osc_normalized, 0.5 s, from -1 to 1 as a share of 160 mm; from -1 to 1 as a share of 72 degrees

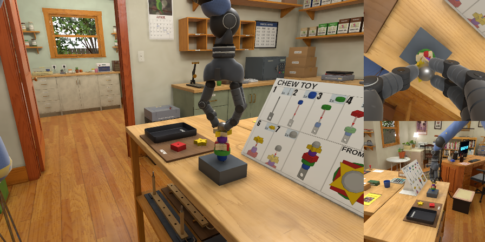R 547 -590 166, 0 -1 -100, 10 -99 1, 16, tips 0 -20 176, 15 16 178, -15 21 178. Base. Camera -42 -854 354, 79 54 -28, 56 -83 -2

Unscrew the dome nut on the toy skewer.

[-0.010, -0.003, -0.003, -0.001, 0.003, 0.180, 0.71, 0.000, -0.091, 0.027, 0.000, 0.070, 0.018, 0.000, 0.084, 0.019, 0.000, 0.000, 0.000]
